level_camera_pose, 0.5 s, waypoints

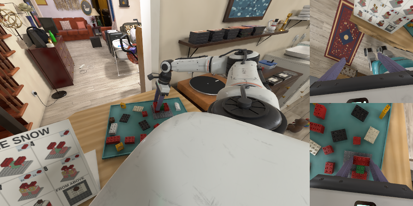R 11 480 549, -22 98 -4, -20 0 98, 62. L -301 150 -210, 0 100 0, 50 0 87, 128. Base. Head -60 40. Camera 532, 0 65 76, 100 0 0
R503620387478598496480500598062 L425538197500600500550500587128 B500500500 E500500

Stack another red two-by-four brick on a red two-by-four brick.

R503619387479598496480500598052
